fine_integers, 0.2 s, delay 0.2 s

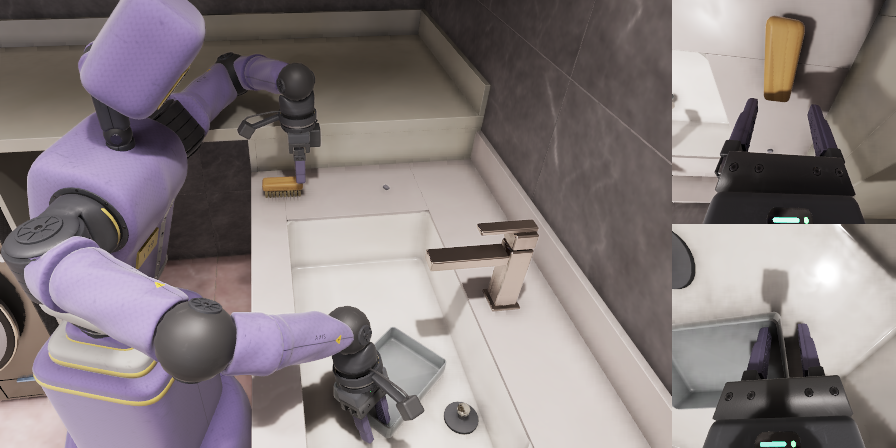R 511 -144 593, 29 -17 -94, -50 -86 0, 30. L 295 271 753, 1 0 -100, -29 96 0, 56. Camera 522 -552 1300, -14 76 -63, 98 19 1
51063,-14429,59253,29050,-7820,5082,3000,29541,27127,75258,-4661,30991,57,5600

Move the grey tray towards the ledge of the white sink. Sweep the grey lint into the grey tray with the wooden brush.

51111,-14383,58890,29058,-7812,5108,3000,28456,26197,72023,-4602,31112,12,5600
